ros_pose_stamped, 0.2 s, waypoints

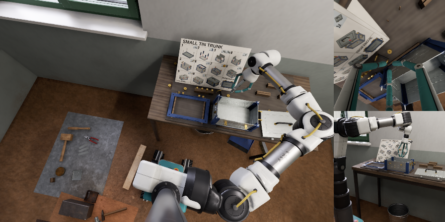R 642 -249 127, -10 18 -98, -91 -42 1, 21, tips 0 -17 199, 15 8 199, -15 9 199. Base. Camera 45 6 1050, 34 11 -93, 29 -96 -1
pose: {position: {x: 0.6415, y: -0.2486, z: 0.1273}, orientation: {x: -0.837, y: 0.537, z: 0.091, w: 0.051}}
gripper: {position: 0.0210}
thumb: {thumb_x: 0.0000, thumb_y: -0.0168, thumb_z: 0.1993}
index: {index_x: 0.0147, index_y: 0.0085, index_z: 0.1993}
middle: {middle_x: -0.0146, middle_y: 0.0087, middle_z: 0.1994}
base: {forward: 0.0000, left: 0.0000, turn_left: 0.000}

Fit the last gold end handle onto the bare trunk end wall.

pose: {position: {x: 0.6628, y: -0.2006, z: 0.1012}, orientation: {x: -0.851, y: 0.515, z: 0.090, w: 0.052}}
gripper: {position: 0.0212}
thumb: {thumb_x: 0.0000, thumb_y: -0.0164, thumb_z: 0.1993}
index: {index_x: 0.0143, index_y: 0.0084, index_z: 0.1992}
middle: {middle_x: -0.0141, middle_y: 0.0087, middle_z: 0.1993}
